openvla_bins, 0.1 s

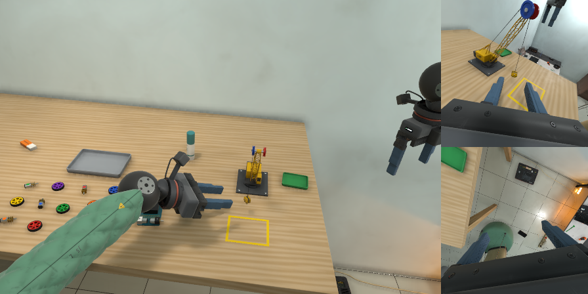R 458 40 839, -5 84 53, 88 -21 43, 110. L 4 120 834, 84 13 53, 40 51 -76, 44. Camera 1425, 5 -84 -54

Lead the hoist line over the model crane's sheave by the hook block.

128 128 128 128 128 128 255 122 125 123 128 128 128 102
